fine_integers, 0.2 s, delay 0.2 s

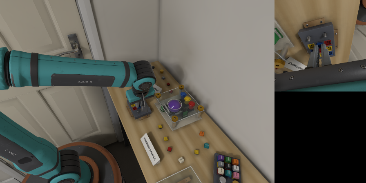R 478 -44 42, 6 27 -96, -98 21 0, 7. Camera 212 -483 632, 36 61 -70, 82 -57 -7
47755,-4413,4187,-18282,22697,2540,743

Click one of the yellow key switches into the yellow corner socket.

48039,-8880,6728,-17440,23291,2408,872
